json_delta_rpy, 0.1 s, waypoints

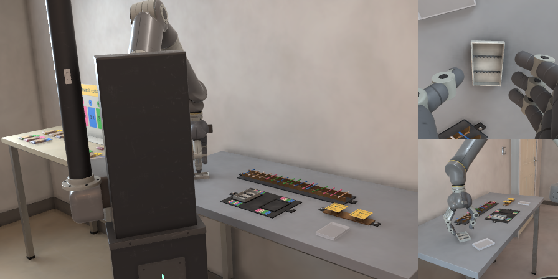R 542 -276 59, 1 0 -100, 98 -21 1, 67, tips 0 -47 176, 30 44 178, 0 44 178, -30 44 178. Base. Camera -1118 135 580, 93 -26 -24, -28 -96 -5

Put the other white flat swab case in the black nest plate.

{"arm": {"position": {"x": 0.6, "y": -1.1, "z": -25.1}, "rotation": {"roll": 0.0, "pitch": -0.1, "yaw": 0.1}, "thumb": {"thumb_x": 0.0, "thumb_y": 0.4, "thumb_z": 0.0}, "index": {"index_x": 0.0, "index_y": 0.5, "index_z": 0.0}, "middle": {"middle_x": 0.0, "middle_y": 0.5, "middle_z": 0.0}, "ring": {"ring_x": 0.0, "ring_y": 0.6, "ring_z": 0.0}}, "base": {"forward": 0.6, "left": 0.0, "turn_left": 0.0}}
